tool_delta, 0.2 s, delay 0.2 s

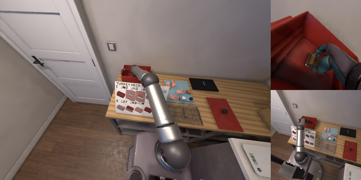R -11 751 768, 0 100 0, 11 0 99, 35, tips 15 20 125, 24 70 126, 6 70 125, -11 43 56, -22 42 51. Base. Camera 791, 0 80 60, 100 0 0

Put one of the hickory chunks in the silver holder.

R500499502500500500517t500493500i500511500m500509500r501498504l500498504 B500500500
